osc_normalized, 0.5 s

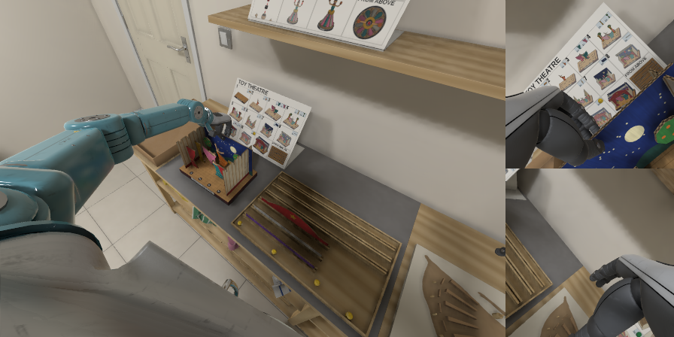R 395 -339 1074, 0 0 -100, 100 0 0, 96, tips 15 -12 123, 21 106 124, 4 106 125. L 616 442 939, 12 2 -99, -98 15 -11, 6, tips 15 -35 124, 21 -56 125, 5 -57 125. Base. Head 28 49. Camera 102 37 1480, 58 31 -76, 47 -88 0

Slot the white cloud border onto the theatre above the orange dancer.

[0.000, 0.000, 0.000, 0.000, 0.000, 0.000, -1.00, 0.000, 0.000, 0.000, 0.000, 0.000, 0.000, 0.000, 0.000, 0.000, -0.177, -0.335, 0.210, -0.015, -0.036, -0.017, 0.75, 0.000, 0.000, 0.000, 0.000, -0.016, 0.000, 0.000, -0.020, 0.000, 0.000, 0.000, 0.000, 0.000, 0.000]
